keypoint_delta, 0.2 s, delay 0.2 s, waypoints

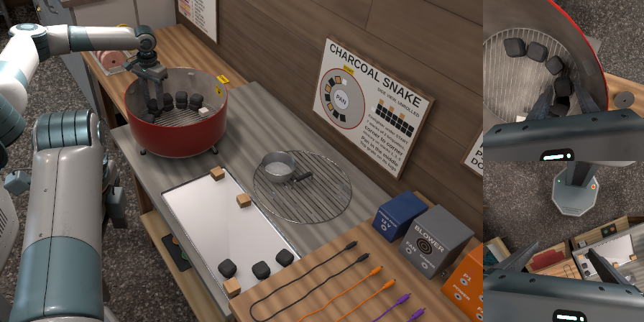R -200 592 372, 0 100 0, -1 0 100, 128. L -300 904 1232, 0 100 0, -85 0 52, 54. Base. Camera 1034, 2 70 72, 100 -3 0

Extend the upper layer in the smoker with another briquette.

R500500500499500500499500500 L501496500499500500499500500 B501500500
